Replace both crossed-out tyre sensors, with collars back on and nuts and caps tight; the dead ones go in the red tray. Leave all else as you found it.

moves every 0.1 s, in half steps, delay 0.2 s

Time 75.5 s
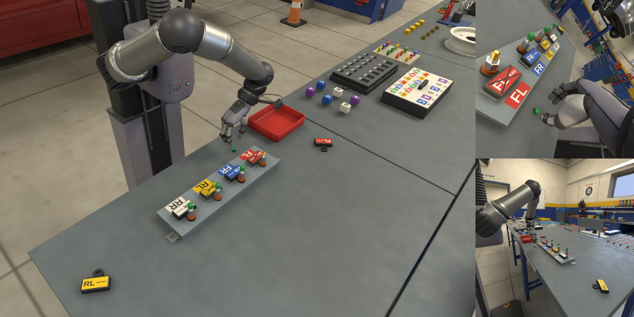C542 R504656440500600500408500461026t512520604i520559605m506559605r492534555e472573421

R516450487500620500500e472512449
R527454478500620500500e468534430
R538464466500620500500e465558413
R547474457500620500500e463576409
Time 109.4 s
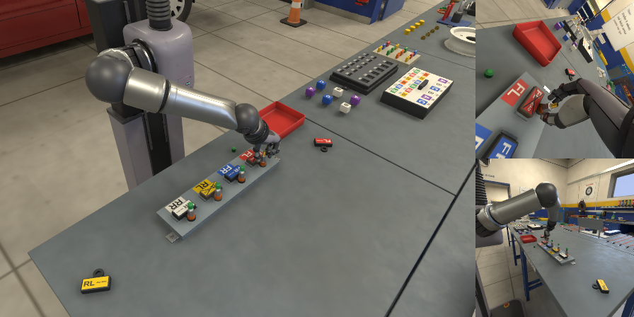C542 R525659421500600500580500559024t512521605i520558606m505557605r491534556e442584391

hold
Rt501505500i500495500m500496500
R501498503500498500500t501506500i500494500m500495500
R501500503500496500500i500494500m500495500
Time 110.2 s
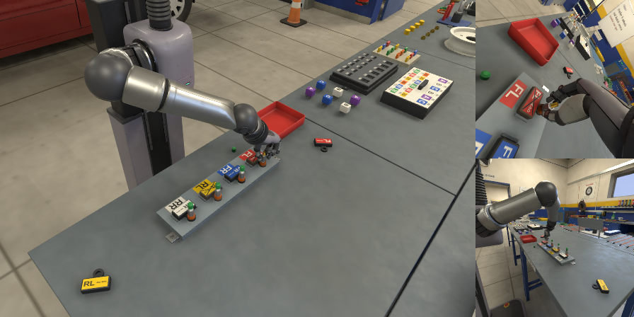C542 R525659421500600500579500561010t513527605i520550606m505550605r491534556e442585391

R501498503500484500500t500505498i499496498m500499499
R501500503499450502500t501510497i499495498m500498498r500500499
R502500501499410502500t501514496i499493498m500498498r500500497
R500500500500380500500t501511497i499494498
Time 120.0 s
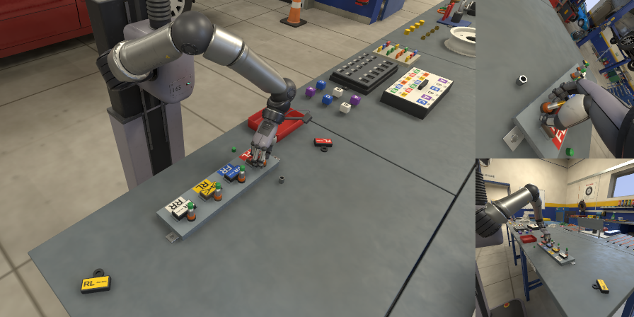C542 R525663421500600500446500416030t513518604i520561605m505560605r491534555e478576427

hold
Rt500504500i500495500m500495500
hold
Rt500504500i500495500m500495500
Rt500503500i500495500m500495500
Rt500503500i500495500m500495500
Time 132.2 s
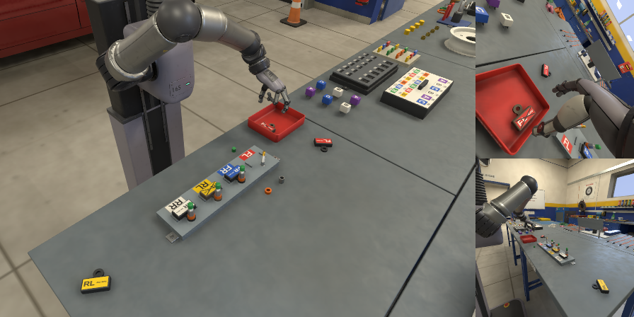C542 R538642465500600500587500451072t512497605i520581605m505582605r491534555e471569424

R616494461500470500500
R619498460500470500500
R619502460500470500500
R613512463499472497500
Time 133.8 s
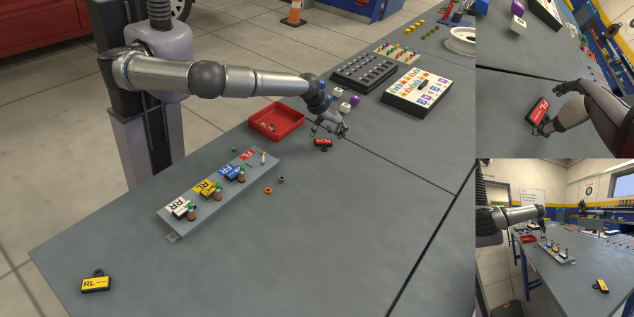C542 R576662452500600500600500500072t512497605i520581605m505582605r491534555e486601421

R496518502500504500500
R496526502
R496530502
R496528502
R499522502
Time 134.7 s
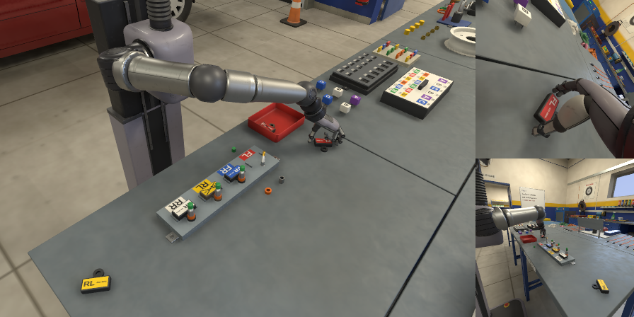C542 R576669452500600500600500499072t512497605i520581605m505582605r491534555e487603422

Rt500508500i500492500m500492500
Rt500502500i500499500m500499500
Rt500506501i500498500m500497500r500500499
Rt500504500i500496500m500495500r500500501
Rt500503500i500496500m500495500
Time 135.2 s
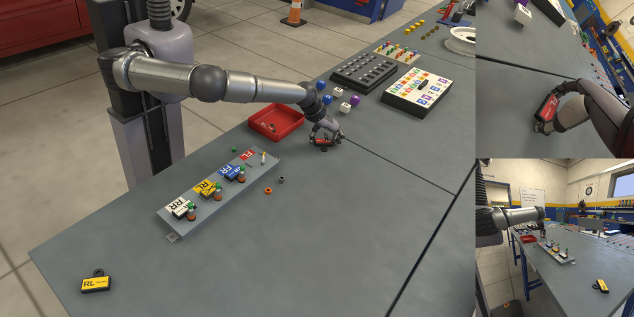C542 R576669452500600500600500499065t512501605i520578606m505579605r491534555e487604422

Ri500496500m500495500r500500501
Rt500502500i500496500m500496500
hold
hold
Rt501500500i500500499
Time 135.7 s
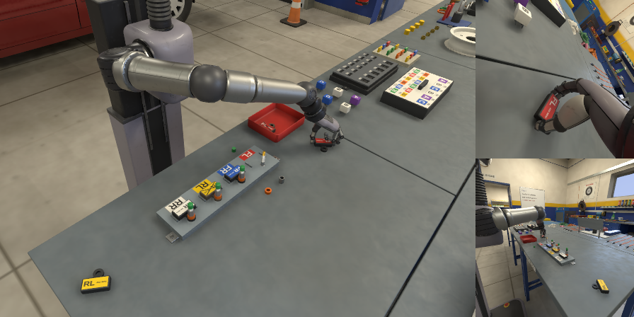C542 R576669452500600500600500499054t512505605i520572606m505572605r491534556e487603422

Rt500505500i500498500m500497500r500500498
Rt500510500i500496500m500495499
R499488502t500511500r500500497
R499466502t500511499i500494500m500494499
R499444502r500500498
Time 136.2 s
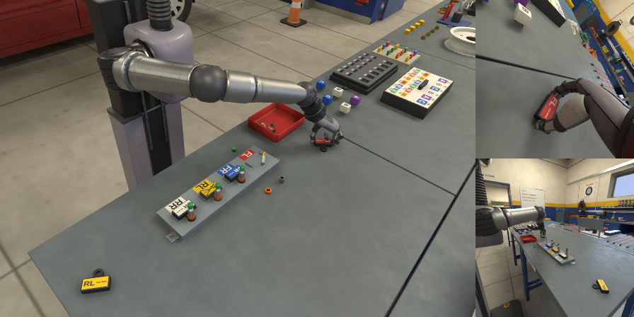C542 R576669452500600500600500499052t512506605i520571605m505571605r491534554e487603422

R499426502r500500498
R499418502r500500498
R500414500t501511500r500500498
R492416497
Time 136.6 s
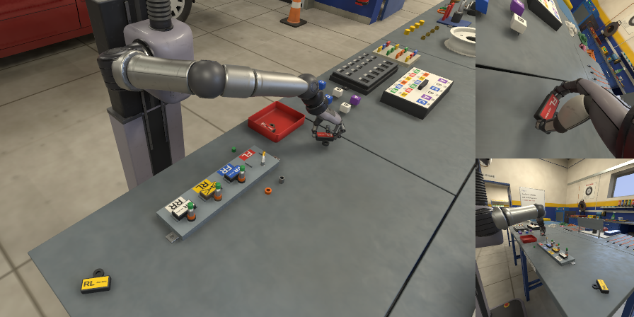C542 R576657452500600500600500499052t512506604i520570605m506570605r491534551e485598421

R481416492r500501498
R458428481
R429446466
R401468454r500501498
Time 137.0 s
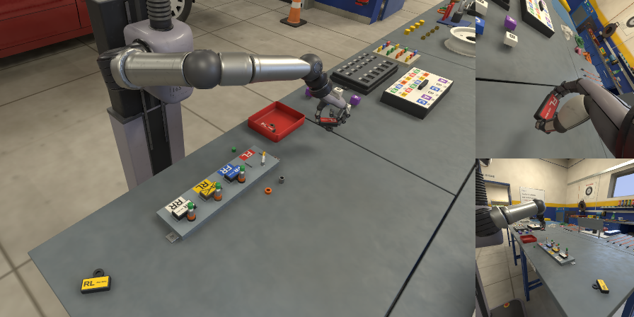C542 R574645451500600500600500499052t512506605i520570605m506570605r491534549e481591419

R386484446
R393494451499518502500
R417498462499552502500
R442500475499586502500
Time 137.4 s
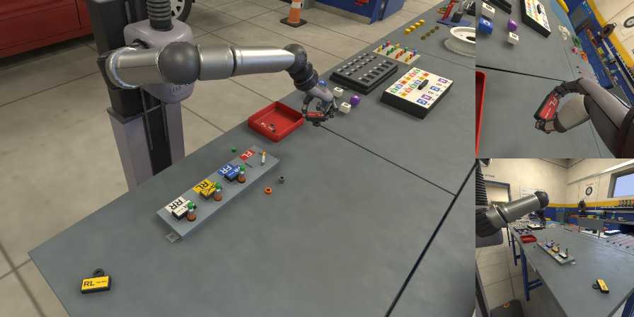C542 R557639443500600500600500498052t512506605i520570605m506570605r491535547e467583406

R462500484499610502500
R470500487500622500500
R473500486498626499500
R473500486498628499500
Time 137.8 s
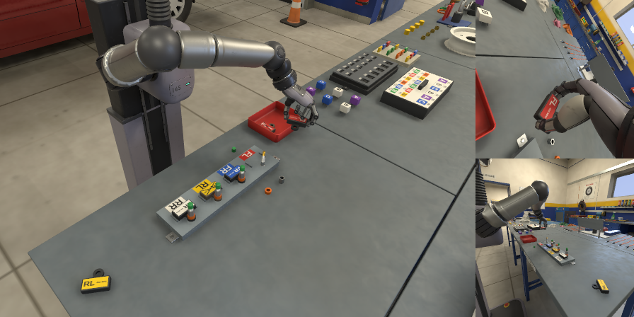C542 R546639438499600501581501442052t512506605i520570605m506570605r491536547e466574412

R473498486497628501500
R474498489499628502500
R474498489499628502500
R472500491500628500500
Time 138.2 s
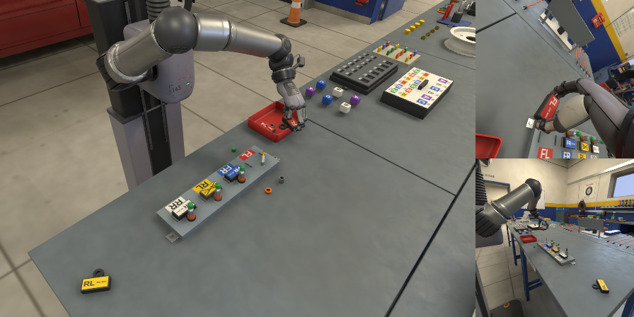C542 R542639436500600500526500404052t512506605i520570605m506570605r491536547e474573424

R471500490498628499500
R472500488497628501500
R472498488499626502500
R472498488500626500500
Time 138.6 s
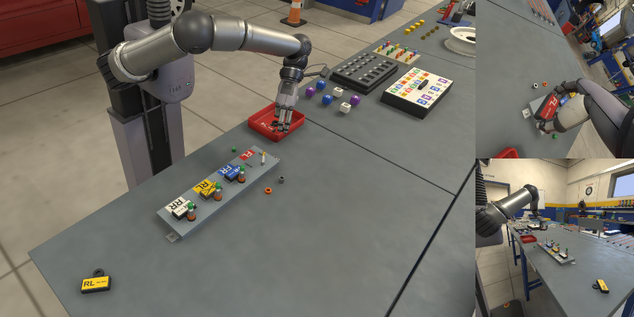C542 R537639434500600500451500413052t512506605i520570605m506570605r491536547e481579430

R472498488500626500500
R470500487499626502500
R473500486499628502500
R473500486499628502500
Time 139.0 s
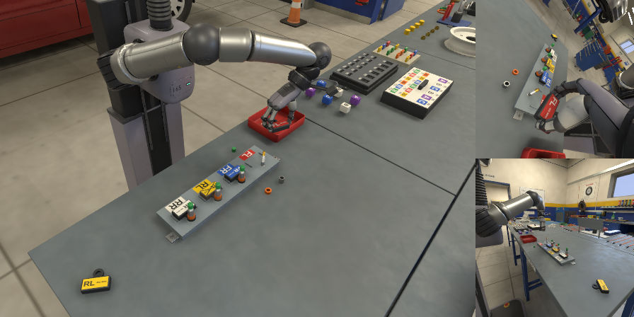C542 R533639432500600501404500472052t512506605i520570605m506570605r491536547e483585427

R472500488500628500500
R472500488500628500500e438498409
R474502489499628502500e419516391
R475504490499628502500e406536382
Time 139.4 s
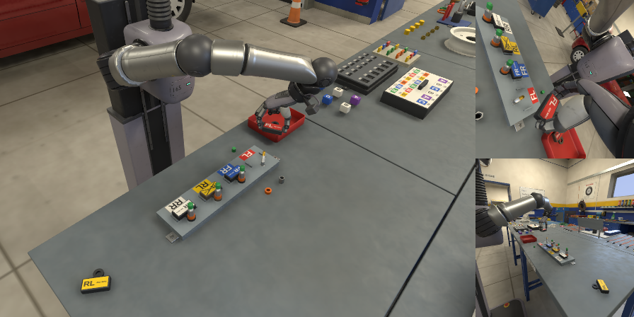C542 R528640429500600500417500555052t512506605i520570605m506570605r491536547e476585415

R477504491500628500500e392540389
R478504493500628500500e384522411
R478506493500628500500
R482508495500626500500
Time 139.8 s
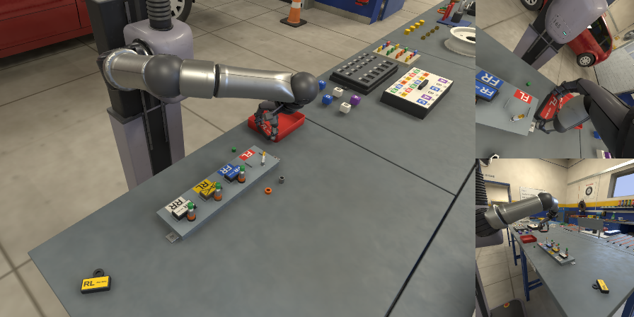C542 R524641427500600499470501595052t512506605i520570605m506570605r491536547e459591396

R485512497501626498500
R487518498503610499500
R490524500503580499500
R493524500503546499500
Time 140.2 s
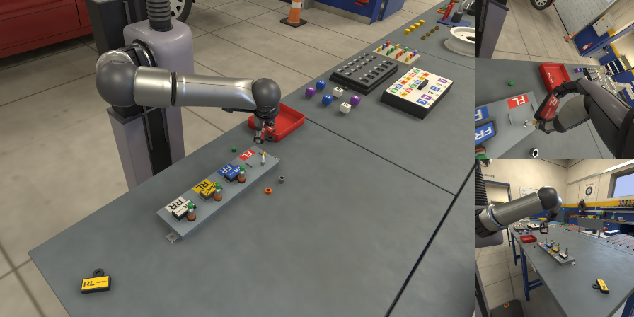C542 R521643425500600499545501590052t512506605i520570605m506570605r491536547e440585391

hold
hold
hold
hold
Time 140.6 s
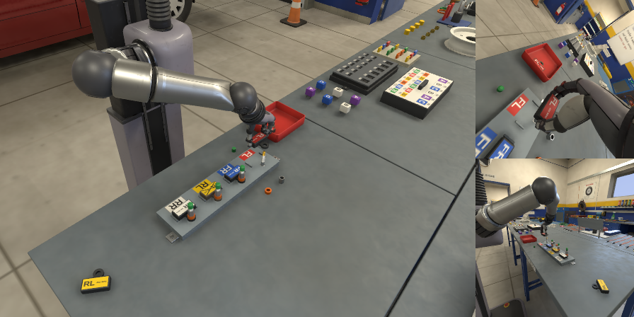C542 R520647425500600501568500574052t513506605i520570605m506570605r491536547e436583391

R501508506497500498500
R503516507495498494500
R503524507491498492500
R501524506491500492500
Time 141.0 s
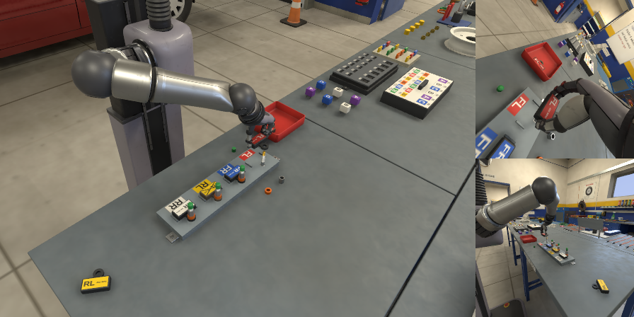C542 R520648425501600499568500574052t512506605i520570605m506570605r491536547e436583391

R499524504493500493500
R499522504495500494500
R498524503
R498526503
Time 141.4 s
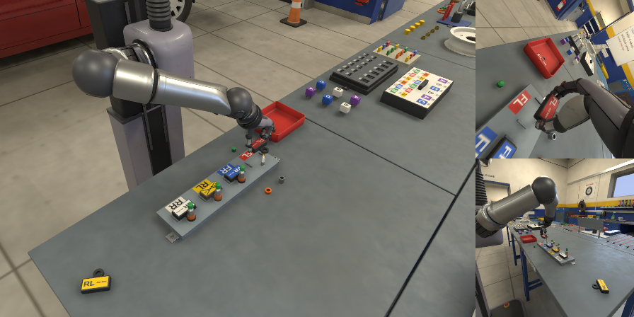C542 R520653426506600494567500574052t513506605i520570605m506570605r491536547e437583391

R498530503
R498532506
R499532504
R501530503
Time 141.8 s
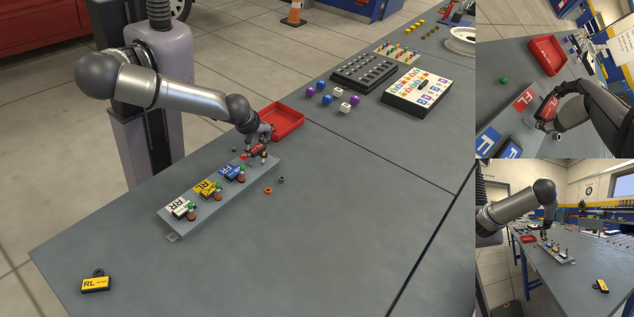C542 R519658426506600494567500574052t513506605i520570605m506570605r491536547e438584391

R502524501501500503500
R502518501502500504500
R503512499505500506500
R504508498509500508500
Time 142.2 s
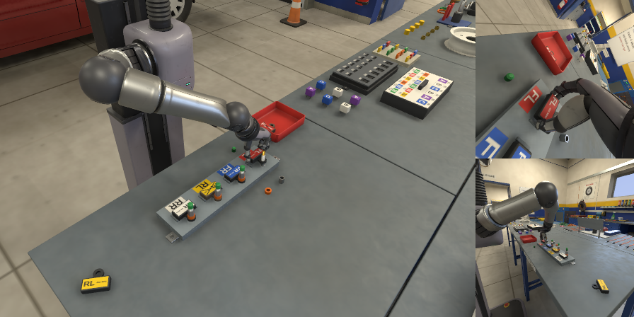C542 R520662426505600495567500574052t512506605i520570605m506570605r491536547e440586390

R504504498509500508500
R504502498507500507500
R503502499
hold
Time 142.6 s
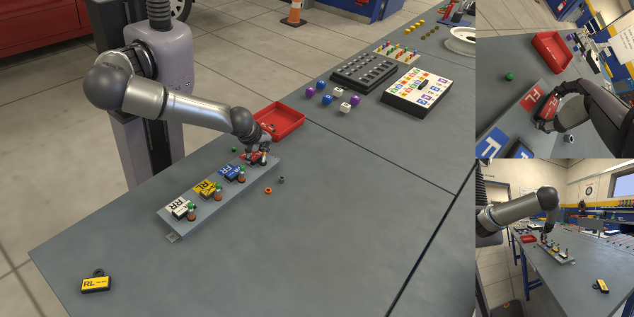C542 R520663426501600500567500574052t513506605i520570605m506570605r491536547e441589389

Rt502511500i499495500r500501500
hold
hold
Rt500506500i500497500m500497500
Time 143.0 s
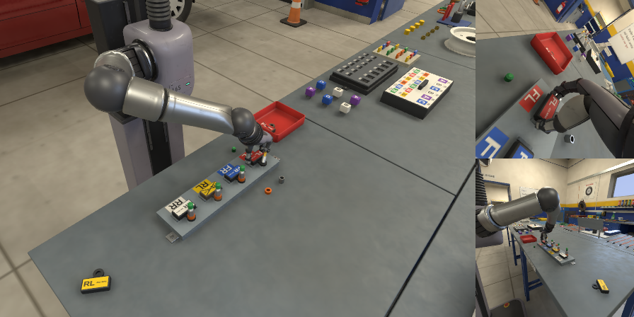C542 R520663426500600501567499574052t513506605i520570606m506570605r491536547e441590389

R500502500499498502500t499500500i501500500m500500501r500499500
Rt499498500i500502500m500502500
R502502501499500502500t500498500i500503500m500503500
Rt500497500i500504500m500505500
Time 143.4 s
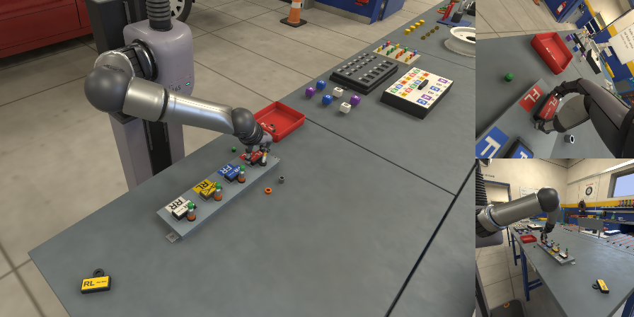C542 R520663425500600500567500575054t513504605i520571606m506570605r491536547e441590389

R501500503t500497500i500504500
R501492503t500497500m500504500
R499482502
R499478502t500501500i500502500m500502500r500499503
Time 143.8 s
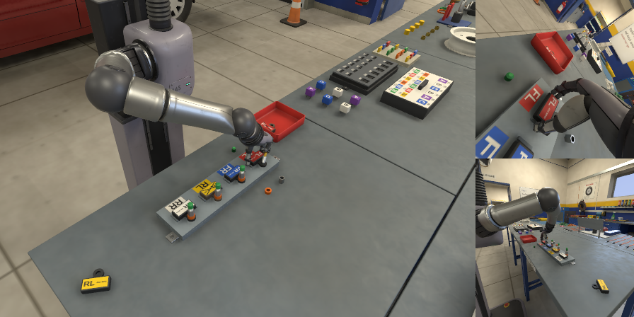C542 R520663425499600500567500574062t513501605i520575606m506575605r491535547e441590389

R501478503t500501500r500499504
Rr500499506
Rr500499505
Rr500500504
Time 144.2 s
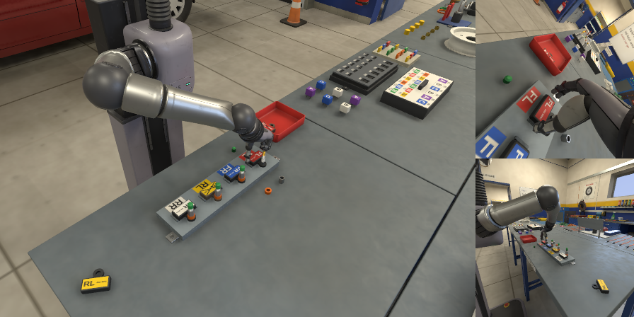C542 R520660426499600500567500574063t513501605i520577606m506577605r491534552e440588390

hold
R499498502
R499494502t500503500i500497500m499496501r500500501
R499478502t500511500i500489500m499488501
R501458503500496500500m500488500
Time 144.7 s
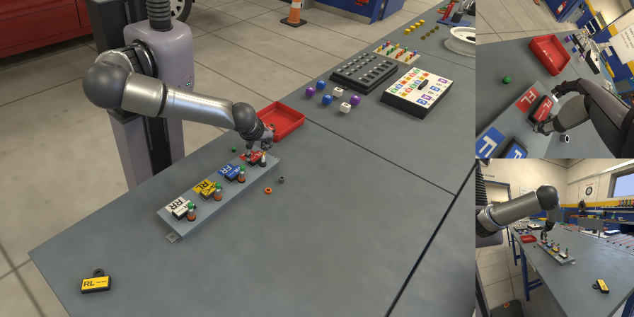C542 R520659425499600500567500574062t513501605i520577606m506576605r491534555e440588390

R502446501500474500500t499510500i500490500m500493500
R503444499498446499500t499503500m500495500
R505452489500414500500t500503500i500496500m500497500
R510460475500394500500t500503500
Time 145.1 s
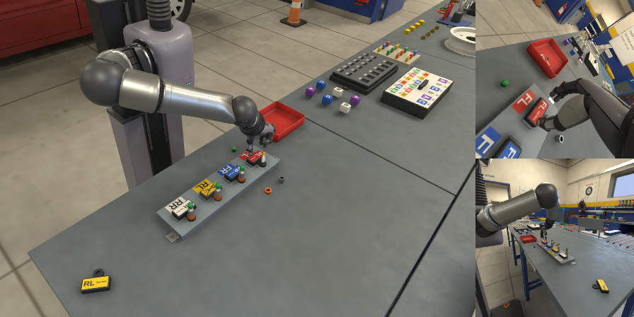C542 R520651425500600500556501583040t512512605i520565606m505565606r491534555e440588390

R515470460502384501500t500500499
R518480449502380501500t500505499i499497499m500497499r500500499
R518490442502378501500t500502500i500500499m500500499r500499500
R519496438500380500500
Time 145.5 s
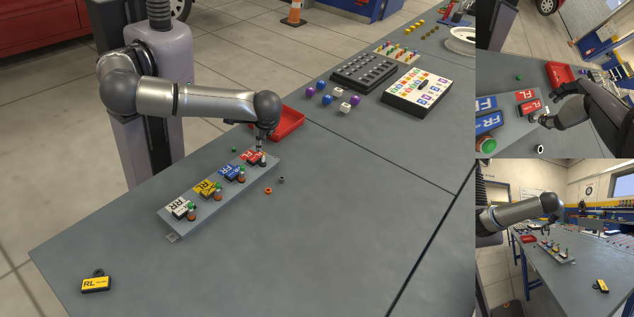C542 R522646419500600500493500600035t513514604i520562606m505562605r491534555e454594392

R517500444500392500500i500501500m500501500r500500501
R513502453499408502500
R511506459499418502500e568488571
R512512462497414501500e564468583
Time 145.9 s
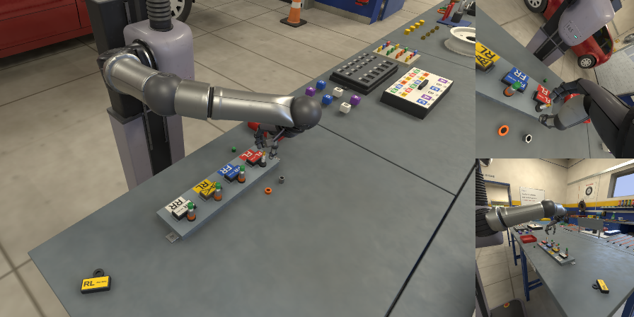C542 R525646409501600501438499579034t513516605i520562605m505562605r491534556e471599402

R513516460497406498500e557468580
R510524464497396498500e538482558
R509534470498388499500
R505540479499382502500
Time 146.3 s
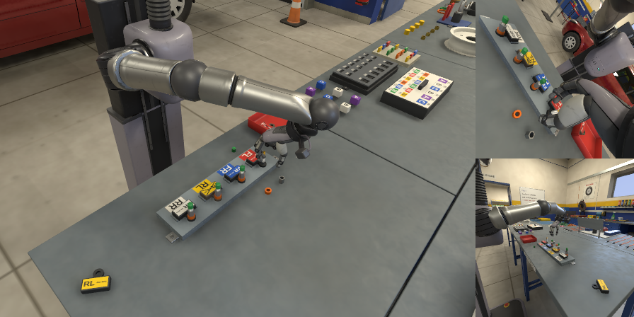C542 R527648403500600501407500536033t513516605i520562605m505562605r491534556e481595415

R503542488499378502500
R501542496500378500500
R500540500500378500500
R498538503500394500500
